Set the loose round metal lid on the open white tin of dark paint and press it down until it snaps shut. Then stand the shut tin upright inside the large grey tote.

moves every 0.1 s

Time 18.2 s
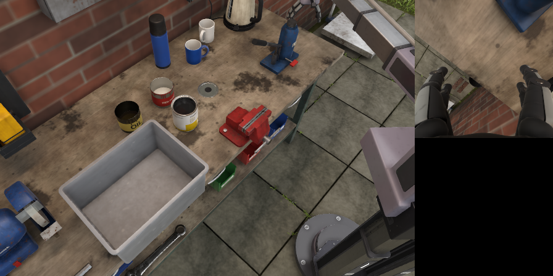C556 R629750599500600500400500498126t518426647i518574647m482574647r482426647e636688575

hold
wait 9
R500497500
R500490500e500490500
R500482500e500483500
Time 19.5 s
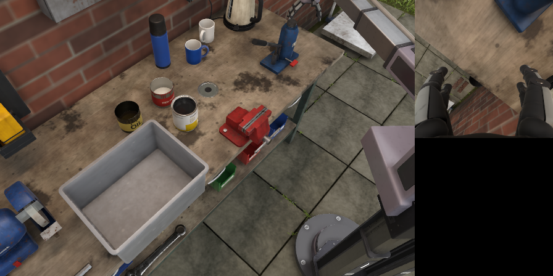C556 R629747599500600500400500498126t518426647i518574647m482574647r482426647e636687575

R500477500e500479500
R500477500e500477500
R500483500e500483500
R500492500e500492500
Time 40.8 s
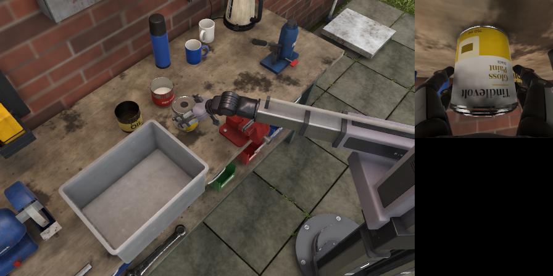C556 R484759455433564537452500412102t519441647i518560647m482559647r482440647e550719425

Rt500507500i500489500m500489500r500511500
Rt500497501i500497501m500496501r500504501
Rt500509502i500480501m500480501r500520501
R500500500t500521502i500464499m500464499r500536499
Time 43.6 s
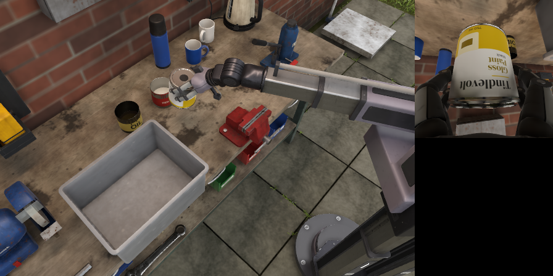C556 R484718455432562538452500412097t519442648i518556647m482553647r482445647e550680425

R501475500e500478500
R502480500e498479501
R501487499e498486501
R501494499e499495500
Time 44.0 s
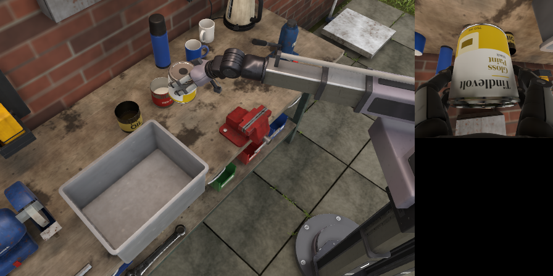C556 R484711455433564537452500412097t519442648i518556647m482553647r482445647e549671425

Ri501458496m501463496r501539496e500502500
hold
Ri501458496m501463496r501540496
Rt498525500i501458496m501463496r501540496
R501498498i501458496m501463496r501540496
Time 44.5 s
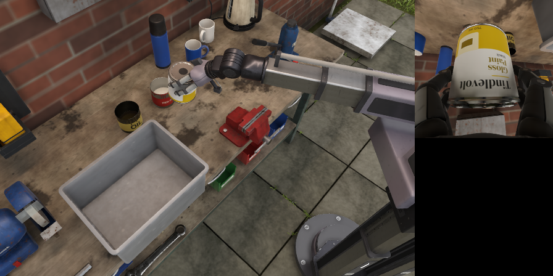C556 R484711455433564537452500412097t519442648i518556647m482553647r482445647e549671425

R499495493501498502500i501458496m501463496r501540496
R496492486502495504500i501459496m501463496r501540496
R489493473502490503500i501459496m501463496r501540496
R483496461501486502500i501458496m501463496r501540496
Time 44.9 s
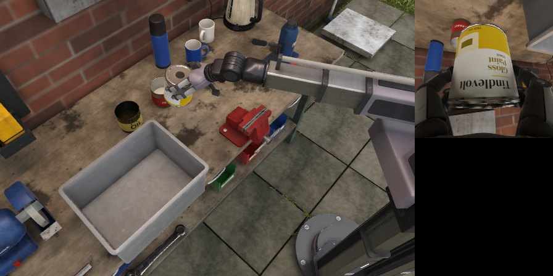C556 R480709447427561531461500408097t519442648i518556647m482553647r482445647e550671422

R480498454500483501500i501458496m501463496r501540496
R480498453500482501500i501459496m501463496r501540496
R480498454500482501500i501458496m501463496r501540496
R479499454500483500500i501458496m501463496r501540496
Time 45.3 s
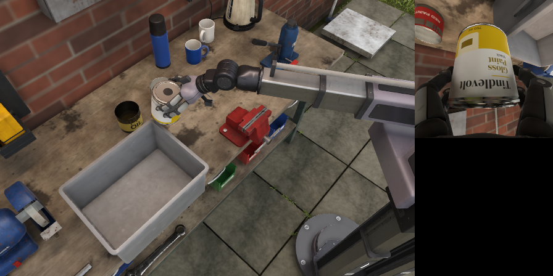C556 R470709426421560511487500401097t519442648i518556647m482553647r482445647e545671415

R479499454500483500500i501458496m501463496r501540496
R480499455500483500500i501458496m501463496r501540496
R481498456500483500500i501458496m501463496r501540496
R480498455499483500500i501458496m501463496r501540496
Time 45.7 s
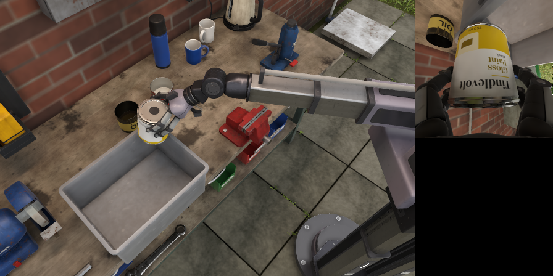C556 R461709406421561491512501401097t519442648i518556647m482553647r482445647e536671408

R479499454499483500500i501458496m501463496r501540496
R479499456500483500500i501458496m501463496r501540496
R480498456500483501500i501458496m501463496r501540496
R480498455500483501500i501458496m501463496r501540496
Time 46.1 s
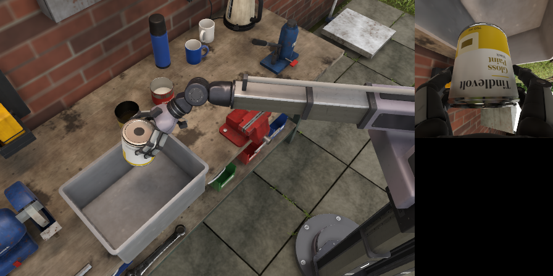C556 R452709385426560471536501407097t519442648i518556647m482553647r482445647e524671401

R480499456500483500500i501458496m501463496r501540496
R479499455499483500500i501458496m501463496r501540496
R479499456499483500500i501458496m501463496r501540496
R480500457500484500500i501458496m501463496r501540496
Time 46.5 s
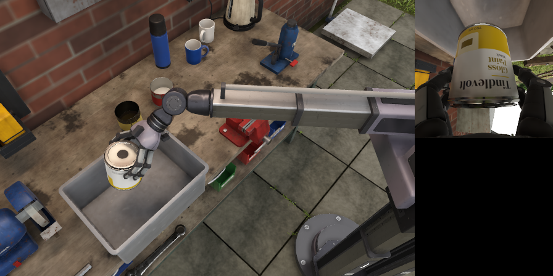C556 R442709365436561453559500419097t519442648i518556647m482553647r482445647e509671393

R483501464501486499500i501458496m501463496r501540496
R488502473501490498500i501458496m501463496r501540496
R495503487501495498500i501458496m501463496r501540496
R500502497502498498500i501458496m501463496r501540496
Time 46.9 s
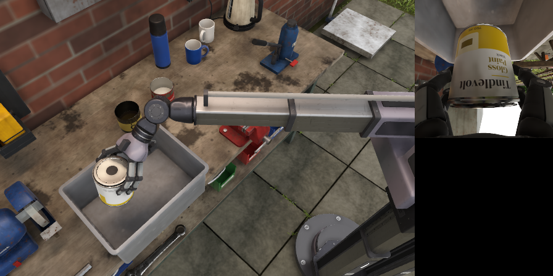C556 R438711355444564447569500427097t519442648i518556647m482553647r482445647e498671387

R502501501i501458496m501463496r501540496
Ri501458496m501463496r501540496
Ri501458496m502463496r501540496
Ri501458496m502463496r502540496
Ri502458496m502463496r502540496e502503502
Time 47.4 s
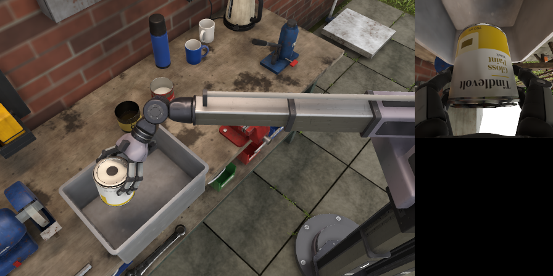C556 R438711355445565447569500428097t519442648i518556647m482553647r482445647e497671386

R501502501i502458496m502463496r502540496e502506502
R501507501i502458496m502463496r502540496e501511501
R501513501i502458496m502463496r502540496e501515501
R501518501i502458496m502463496r502540496e501519500
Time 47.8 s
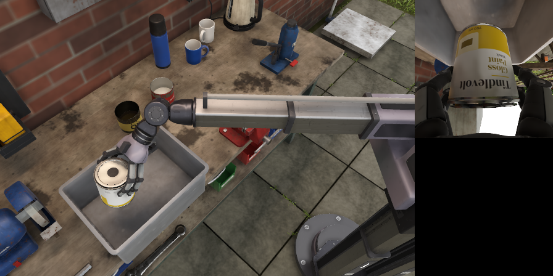C556 R438714355444564447569500427097t519442648i518556647m482553647r482445647e497675387

R501523500i502458496m502463496r502540496e500521499
R502526500i502458496m502463496r502540496e499522499
R502525500i502458496m502463496r502540496e500522499
R501523501i502458496m502463496r502540496e501522500
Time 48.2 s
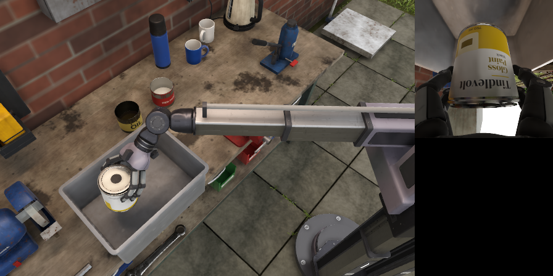C556 R438725355445565448569500427097t519442648i518556647m482553647r482445647e497684386

R501523501i502458496m502463496r502540496e500522500
R501522501i502458496m502463496r502540496e501521500
R502523500i502458496m502463496r502540496e500521500
R502523500i502458496m502463496r502540496e501522500
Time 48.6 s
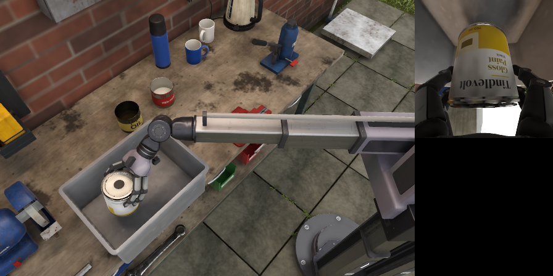C556 R438735355445565448569500427097t519442648i518556647m482553647r482445647e497694386

R501524500i502458496m502463496r502540496e500522500
R501523501i502458496m502463496r502540496e500522501
R501523501i502458496m502463496r502540496e501522501
R501522501i502458496m502463496r502540496e501522501
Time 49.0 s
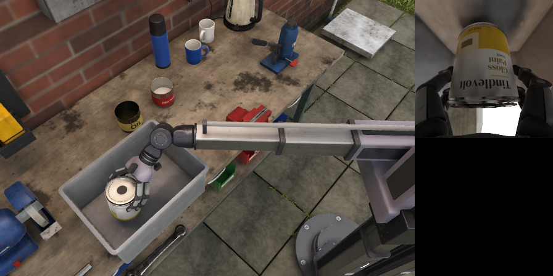C556 R438745355445565448569500427097t519442648i518556647m482553647r482445647e497704386

R501523500i502458496m502463496r502540496e500522500
R502524500i502458496m502463496r502540496e501522500
R502522501i502458496m502463496r502540496e501522501
R501518501i502458496m502463496r502540496e502522502
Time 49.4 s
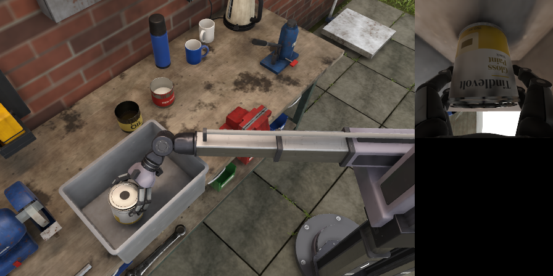C556 R438755355445565448569500427097t519442648i518556647m482553647r482445647e497714386

R501512501i502458496m502463496r502540496e502517502
R502507501i502458496m502463496r502540496e502509501
Ri502458496m502463496r502540496e501504500
Rt501525500m500461496
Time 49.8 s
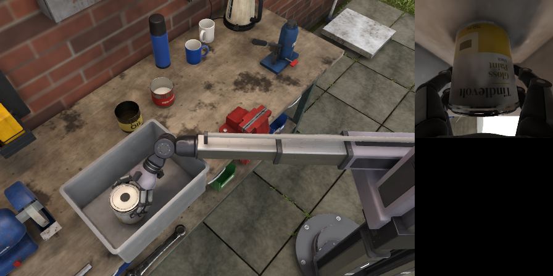C556 R438757355444564447569500427097t517442648i518556647m482553647r482445647e497719387

hold
hold
hold
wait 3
R498504499t500520501i500466498m500468498r500533498
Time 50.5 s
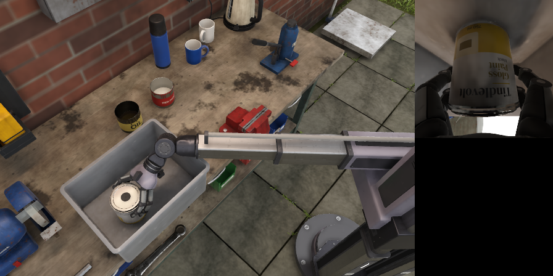C556 R438757355444564447569500427097t518442648i518556647m482553647r482445647e497719387

Rt500508501i500487501m500488501r500513501
Rt500499500i500500501m500501500r500500501
Rt500499500i500501500m500501500r500499500
Rt500498500i500501500m500501500r500498500
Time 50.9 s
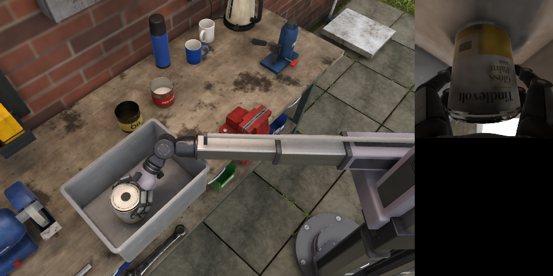C556 R438759355444564447569500427103t518440647i518559647m482555647r482443647e497719387

Rt500498500i500501500m500502500r500498500
Rt500495500i500504500m500505500r500495500
Rt500492500i500510500m500513500r500488500
Rm500511500r500487499
Rt500497499i500504499r500493499
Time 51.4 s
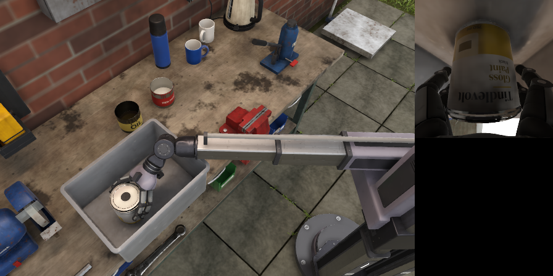C556 R438758355444564447569500427119t518432647i518567647m482567647r482432647e497719387

Rm500501499r500498499
Rr500501500
Ri500501500r500501500
Rr500502500
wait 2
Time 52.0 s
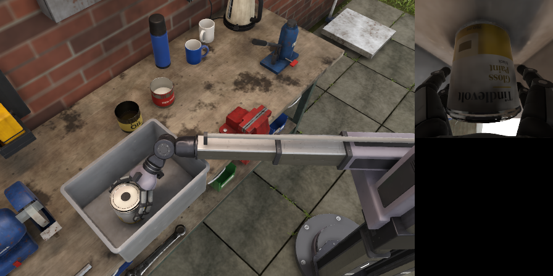C556 R438758355444564447569500427121t518432646i518568646m482567647r482432647e497719387

R500499500
R500494500e500495500
R500487500e500487500
R500480500e500481500
R500476500e501479501
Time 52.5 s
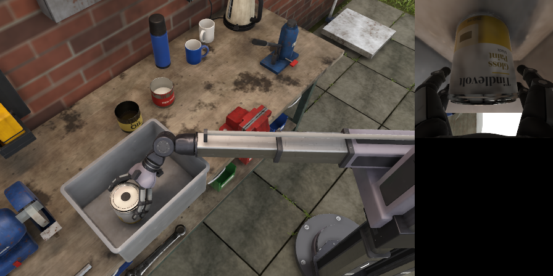C556 R438753355444564447569500427121t518432646i518568646m482567646r482432647e497714387

R500471500e503478502
R500472500e502478502
R500474500e501478501
R500475500e500478500
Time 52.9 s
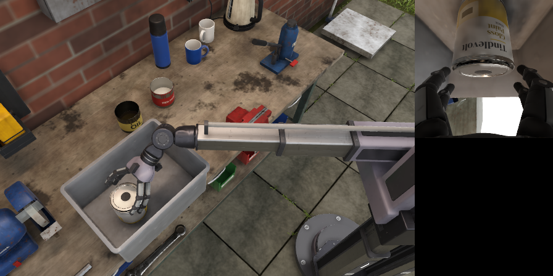C556 R438743355443563446569500428121t518432646i518568646m482567646r482432647e498704387

R500475500e501478500
R500475500e500479500
R500475500e501478500
R500476500e501478500
